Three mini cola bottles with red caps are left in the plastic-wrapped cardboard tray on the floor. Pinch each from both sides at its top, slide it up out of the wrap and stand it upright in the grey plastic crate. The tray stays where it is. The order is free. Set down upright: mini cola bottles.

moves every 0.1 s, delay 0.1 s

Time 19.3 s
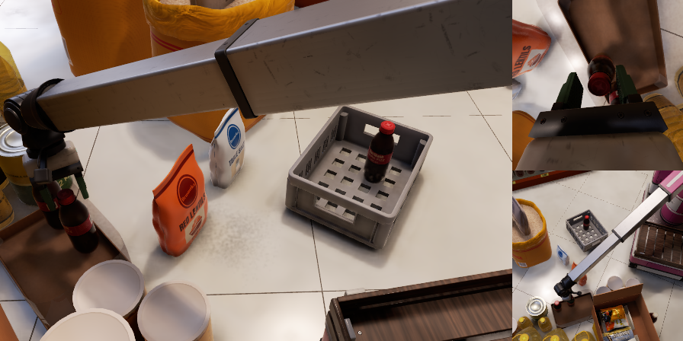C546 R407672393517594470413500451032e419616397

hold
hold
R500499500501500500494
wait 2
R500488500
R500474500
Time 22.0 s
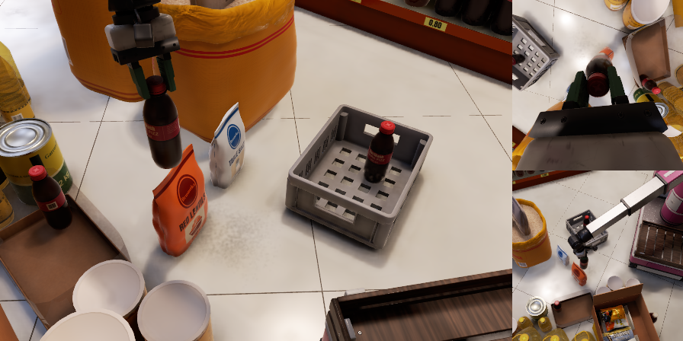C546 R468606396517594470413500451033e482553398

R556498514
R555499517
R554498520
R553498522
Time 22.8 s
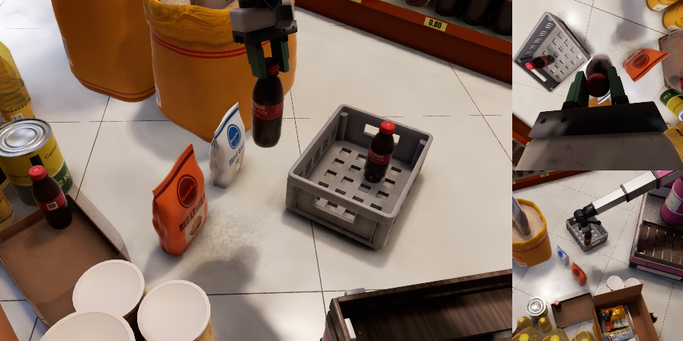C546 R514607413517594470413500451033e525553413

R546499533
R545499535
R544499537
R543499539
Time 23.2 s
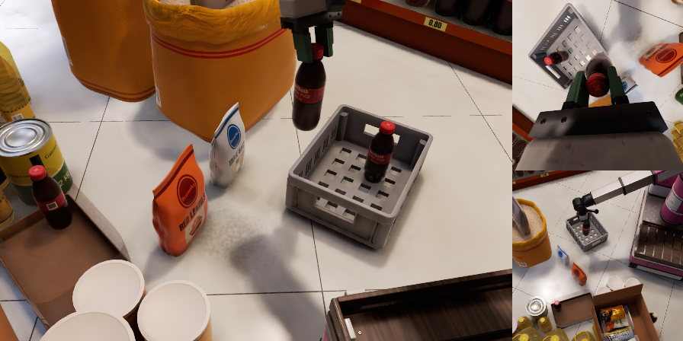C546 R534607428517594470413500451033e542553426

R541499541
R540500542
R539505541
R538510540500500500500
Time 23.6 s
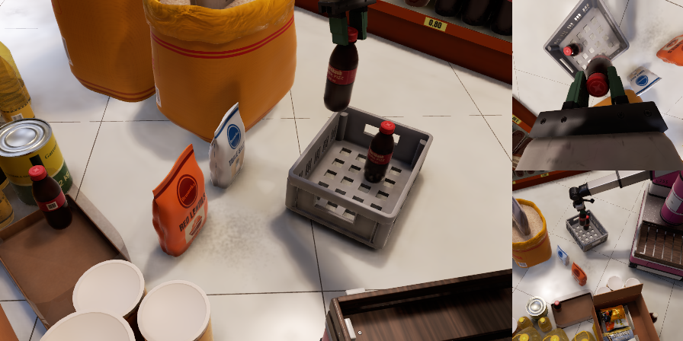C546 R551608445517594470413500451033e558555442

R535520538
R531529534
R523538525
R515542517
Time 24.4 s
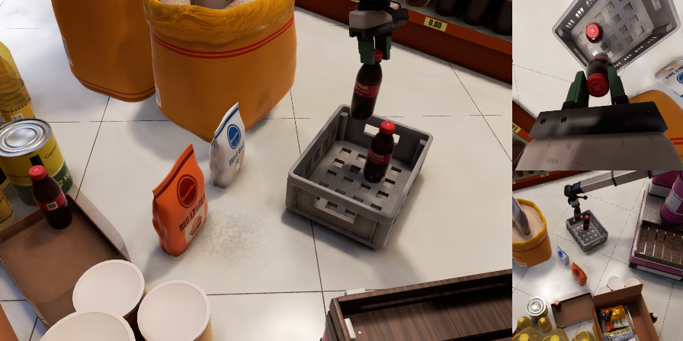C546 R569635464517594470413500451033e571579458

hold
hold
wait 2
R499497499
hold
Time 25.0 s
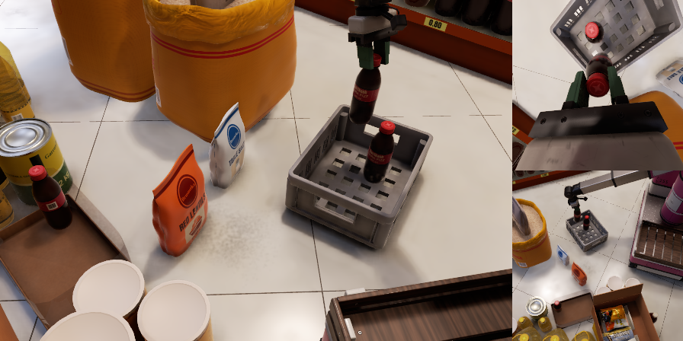C546 R569636464517594470413500451033e571579458

R499497499
hold
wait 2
R500513500
R500531500
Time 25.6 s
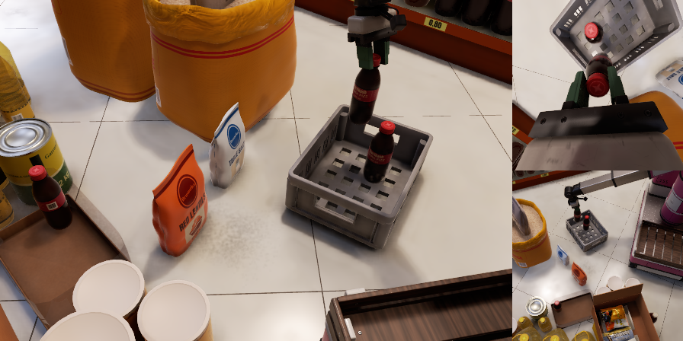C546 R569636464517594470413500451033e571581458

R500544501
R500549501
R500549500
R500545500
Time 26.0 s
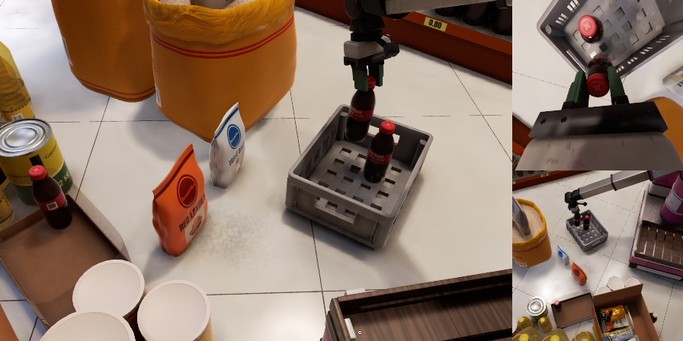C546 R569656464517594470413500451033e570601459

R500533500
R500522500
R500509500
R500503500500500500528
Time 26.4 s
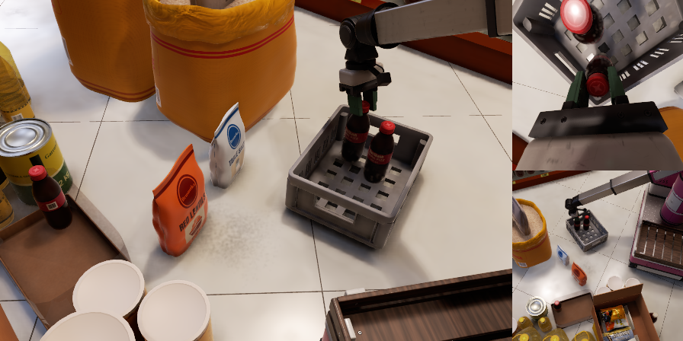C546 R569670464517594470413500451033e570611459

hold
hold
hold
hold
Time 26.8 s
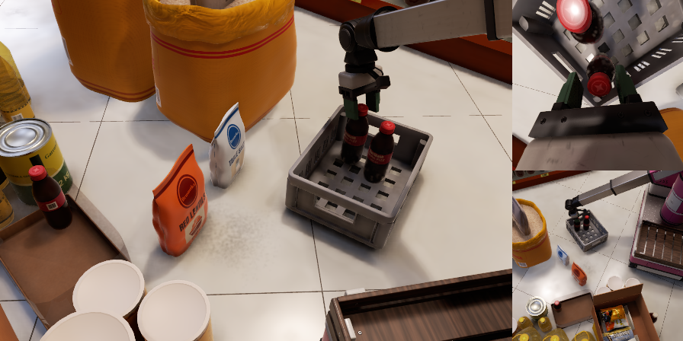C546 R569670464517594470413500451061e570611459

hold
hold
R500486499
R499472499
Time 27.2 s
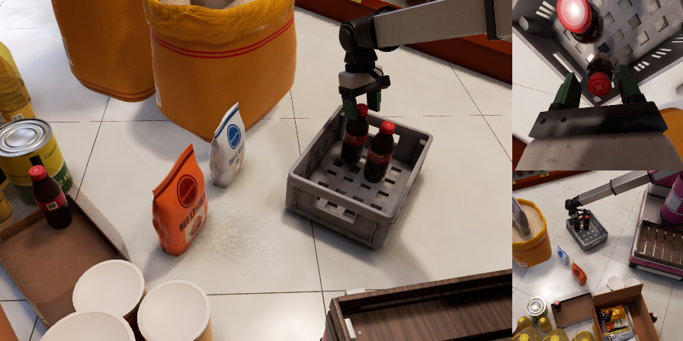C546 R569670464517594470413500451061e570610459

R494460497
R488456495
R477462489500505500500
R466472485500510500500
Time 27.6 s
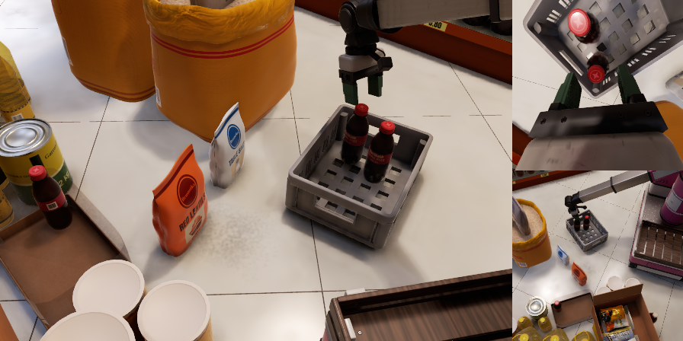C546 R565654462517594470413500451061e566595456

R460483482500512500500
R459490481500512500500
R459495481500512500500
R459497482500512500500
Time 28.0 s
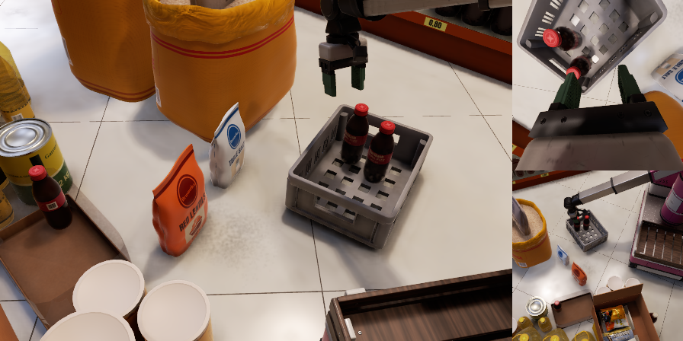C546 R548648455512594468406500467061e553591451

R459498482500511500500
R459499482500511500500
R458499482500512501500
R457499482500512501500
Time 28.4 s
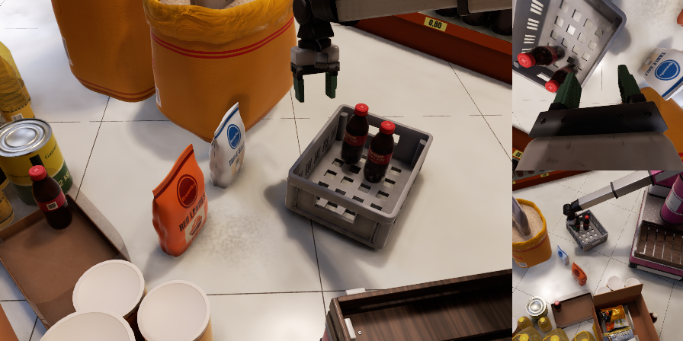C546 R531648447506594466401501483061e539591445

R457498482500512500500
R456498482500512500500
R455499483500512500500
R454499483500512500500
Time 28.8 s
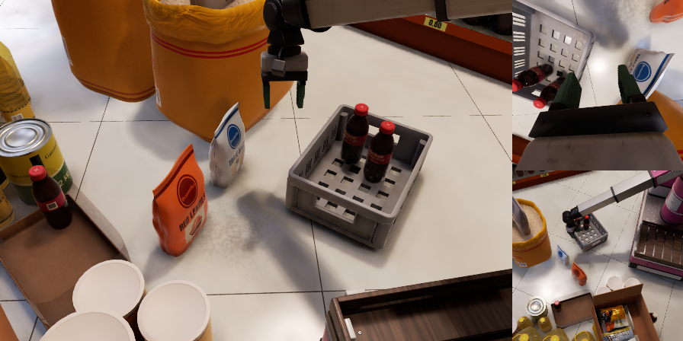C546 R510648439499594466400501503061e525591438

R453499483500512500500
R452499483501512501500
R450499483501511501500
R449498483500511500500
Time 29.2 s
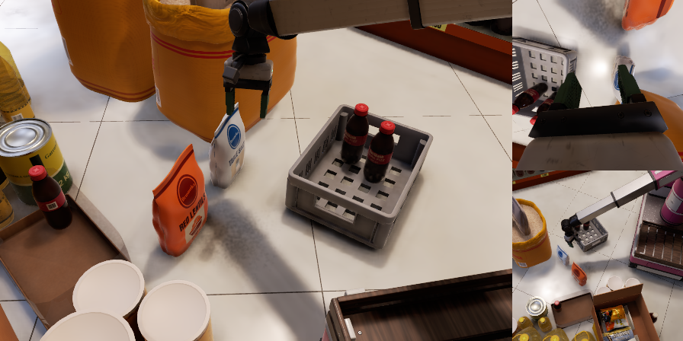C546 R492648433494594467402500519061e509591432

R447498484500512500500
R446498484500512501500
R444499485500512501500
R443499485500512500500
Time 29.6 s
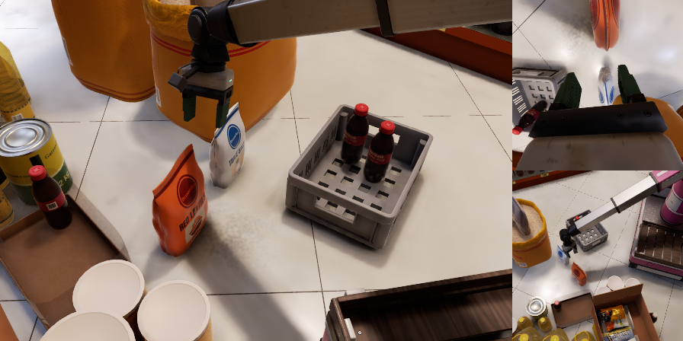C546 R469648426488594468406500535061e490592425

R443499486500512500500
R443499486500512500500
R443499487500511501500
R443499488500511501500
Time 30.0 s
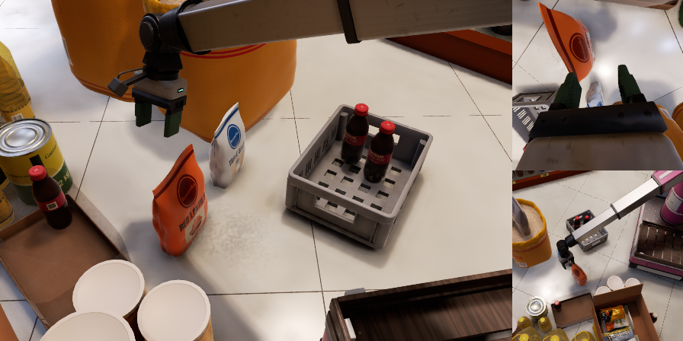C546 R445648420483594471414501551061e469592420

R442498489500512500500
R442498490500512500500
R442499491500512501500
R443501491500512501500
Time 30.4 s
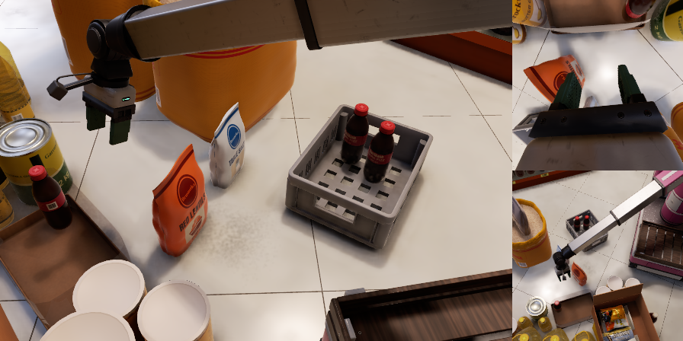C546 R420648416478594474424500565061e448593415

R443503491500512500500
R444505491501512500500
R447509492501512500500
R454513493500511500500
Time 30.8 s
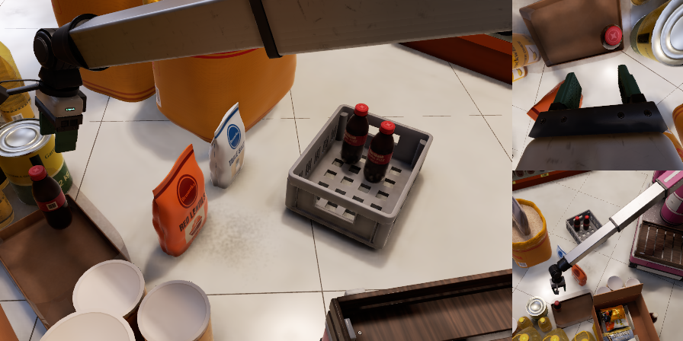C546 R396650412474594479437500578061e427596410

R468517495500511501500
R482518498500511501500
R493511499500507500500
R498504499
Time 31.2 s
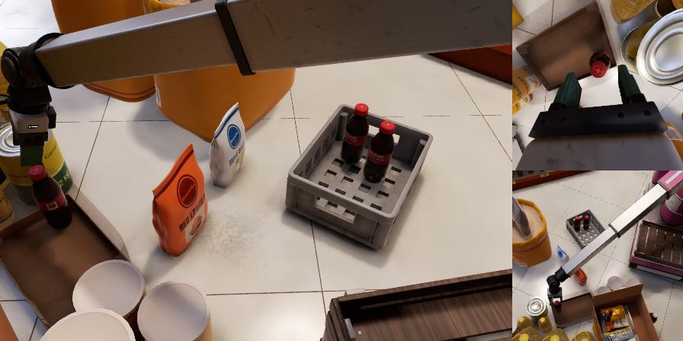C546 R384658410470594483450500587061e419603408

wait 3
R500498500
hold
R501498500
hold
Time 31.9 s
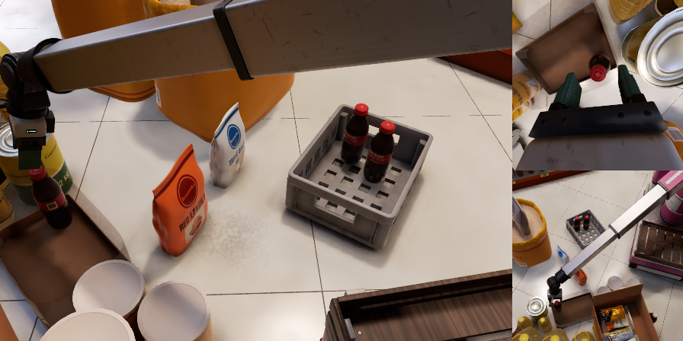C546 R384658410471594483450500587061e419603408

hold
hold
R501510499
R502521499
R502527499
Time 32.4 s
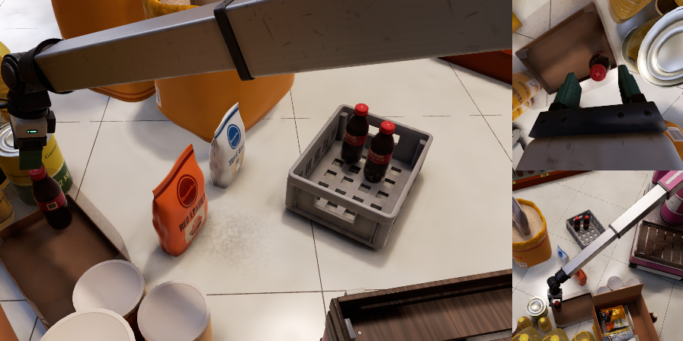C546 R384661410471594483450500587061e419607408

R500524499
R500519500
R500513500500500500467
R500506500
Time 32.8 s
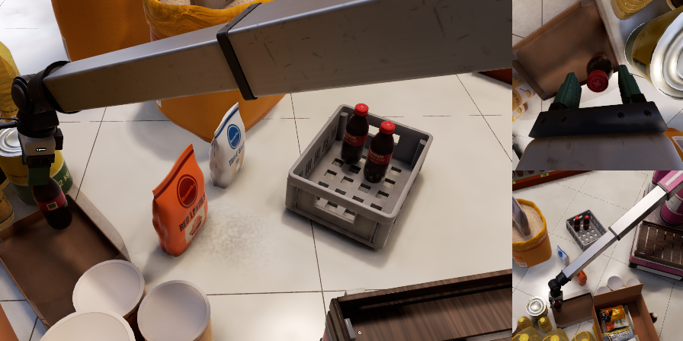C546 R385671410471594483451500587061e419615408

R500502499
hold
hold
R500499500
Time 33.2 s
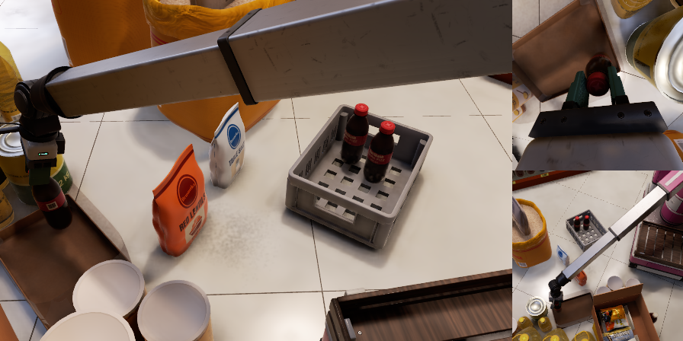C546 R385672410470594483451500587033e419616407

R500499500500500500493
R500499500500500500504
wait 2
R500489500
R500477500
R500462500
R500452500
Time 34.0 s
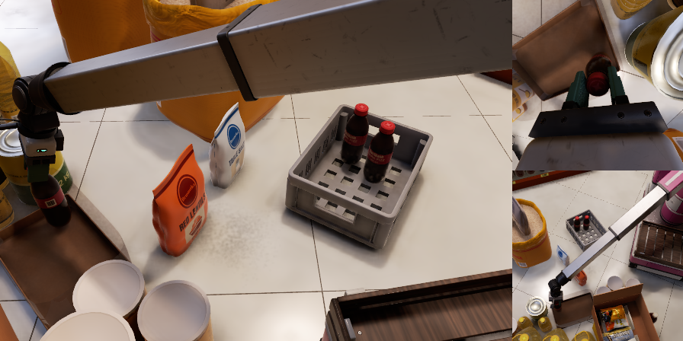C546 R385665410471594483450500587033e419609407

R500444500
R500440500
R500439500
R501439501
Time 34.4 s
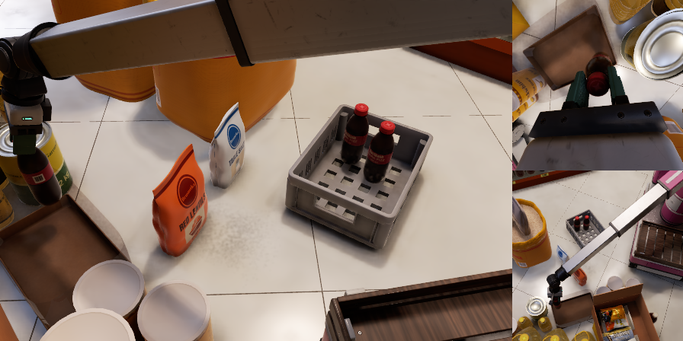C546 R385644410471594483451500587033e420587407

R508442504500499500500
R517446508500498500500
R529454515500497501500
R539465521500496501500
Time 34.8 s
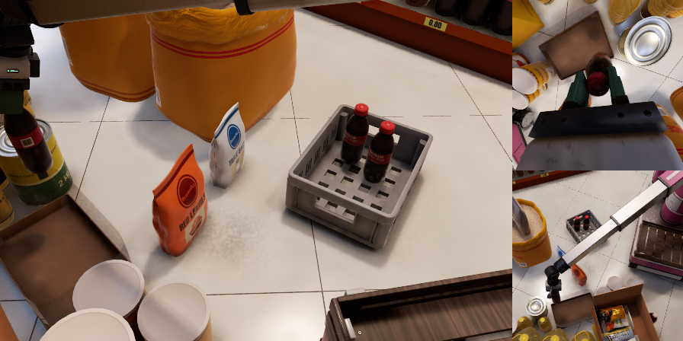C546 R389621412471594482449500586033e427566410

R546478525500496500500
R549488525501497500500
R552495526500497500500
R552497525500496500500
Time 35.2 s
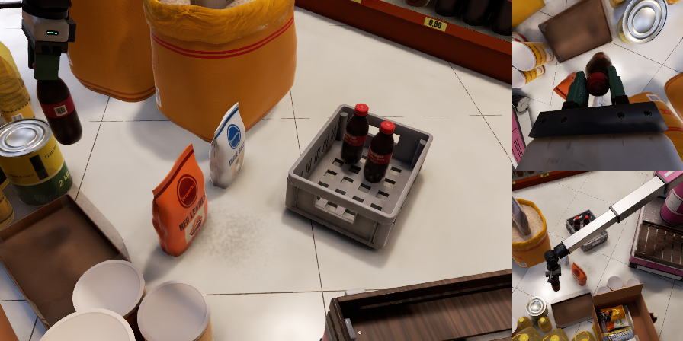C546 R409614423471594481444500583033e446561420

R552498525500496500500
R553498524500497500500
R554498522500497499500
R554497520501497499500
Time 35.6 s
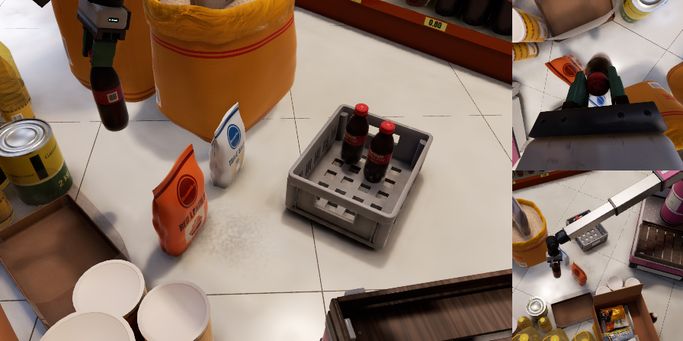C546 R432614433472594479440500580033e467561430

R555497519501497500500
R555498517500496500500
R556499516500496500500
R556499514500497500500
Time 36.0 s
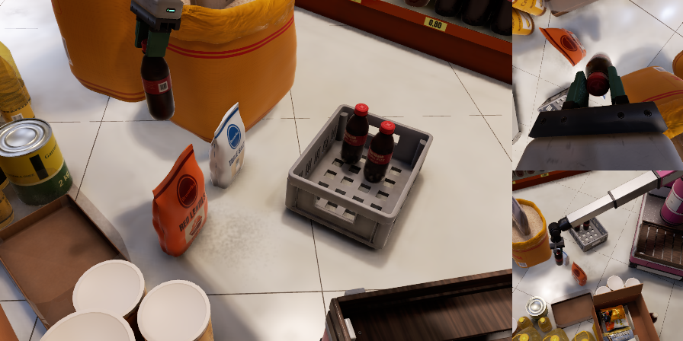C546 R455614441474594478436500577033e489561437

R557498512500497500500
R557498511500497500500
R557498508500496500500
R557498507500496500500
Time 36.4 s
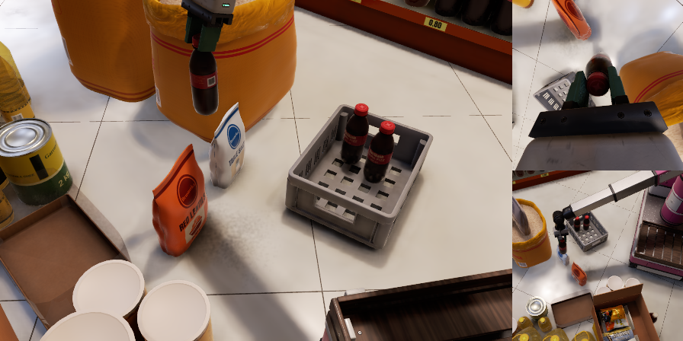C546 R480614446474594477432500574033e511561440

R558498505500497499500
R558499504500497499500
R558499501500496500500
R557499500500496500500
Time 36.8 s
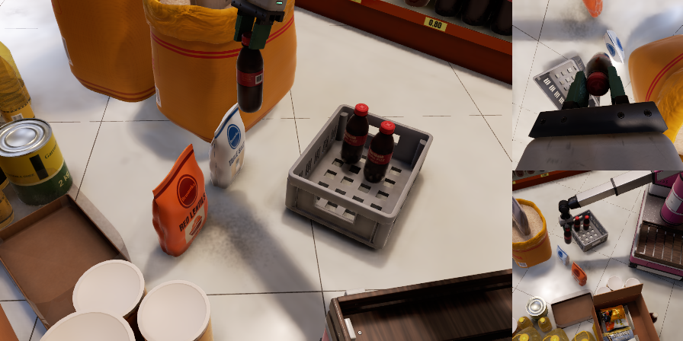C546 R504615449476594476429500570033e534560442

R556499498500497500500
R555500498500497500500
R555502497500497500500
R553505496500496499500
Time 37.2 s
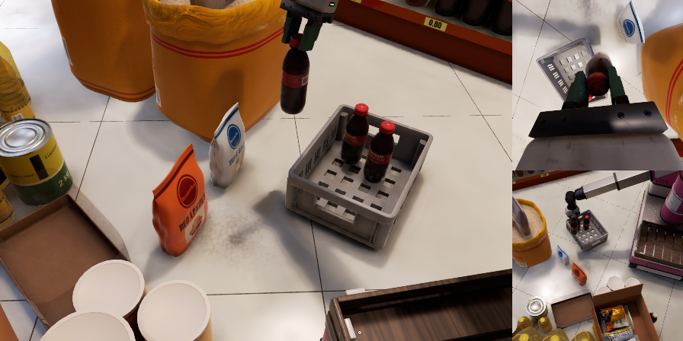C546 R528615448477594474425500567033e555561441

R551510496500496499500
R548517496500497500500
R540526497500497500500
R529532497500496500500
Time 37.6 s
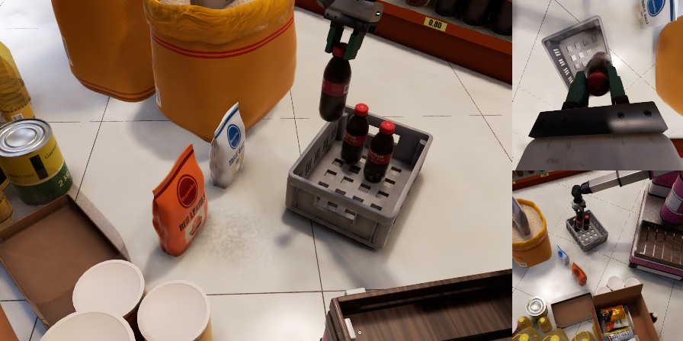C546 R549622446478594473422500563033e573568439

R516531499501496500500
R507526499501497499500
R502513500500498499500
R500503500
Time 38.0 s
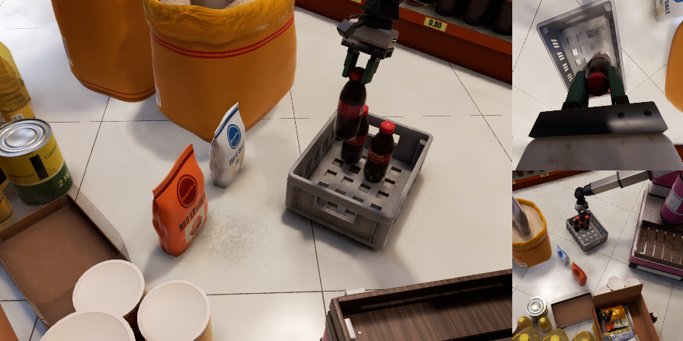C546 R556635446480594473419500559033e576578439

hold
hold
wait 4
R499513499
R499530499
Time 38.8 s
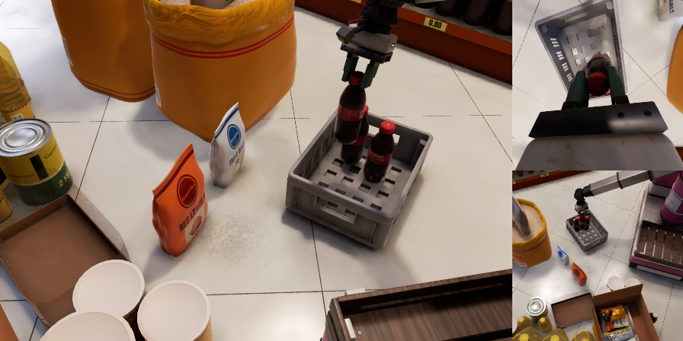C546 R556636446480594472419500558033e576580439

R500543500
R501548500
R500549500
R500545500
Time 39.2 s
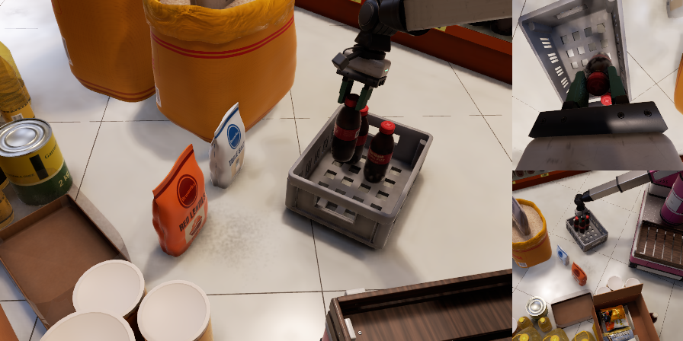C546 R555658446480594472419500558033e575599440

R500533500
R500521500
R500510500
R500504499500500500528
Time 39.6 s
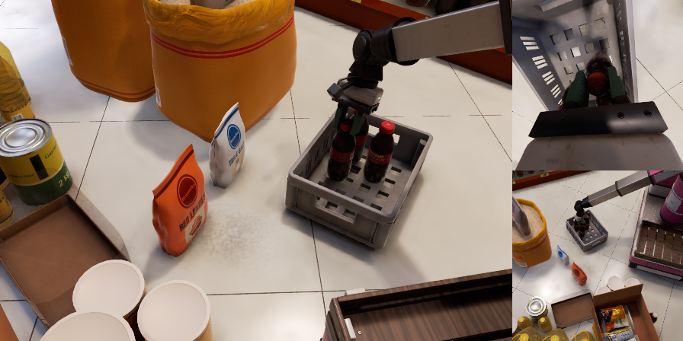C546 R555670446480594472419500558033e575610441

hold
hold
hold
hold
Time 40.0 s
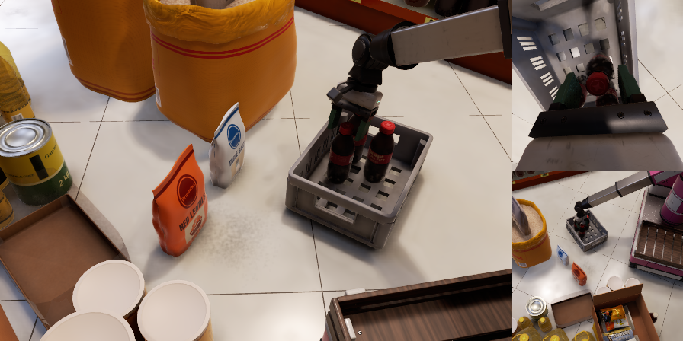C546 R555670446480594472419500558061e575610441

hold
R500486500
R500473500
R501457500
